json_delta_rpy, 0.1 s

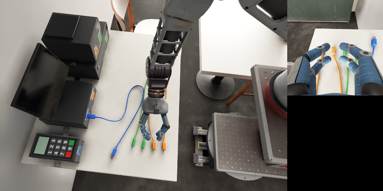R 665 149 60, -6 79 -61, 100 7 -1, 21, tips 18 -19 147, 18 18 146, -18 19 147, -18 -19 146. Camera 712 311 759, 1 -41 -91, -99 -11 4

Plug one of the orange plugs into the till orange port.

{"arm": {"position": {"x": -2.4, "y": 5.4, "z": -7.9}, "rotation": {"roll": 0.0, "pitch": 0.0, "yaw": 0.3}}}
